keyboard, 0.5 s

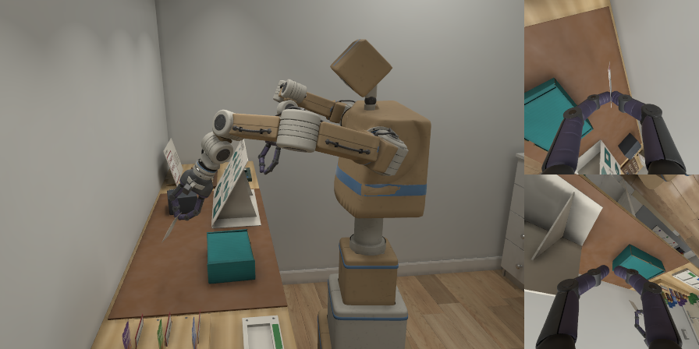R -3 451 1475, -38 88 -28, 60 0 -80, 6, tips 0 -12 146, 0 11 147. L -247 464 1104, -52 85 12, -83 -53 18, 0, tips 0 6 144, 0 -6 145. Base. Camera 693, -1 30 95, 100 3 0

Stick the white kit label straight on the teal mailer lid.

R> s2 x1 L> s2 B -14 103 7.5
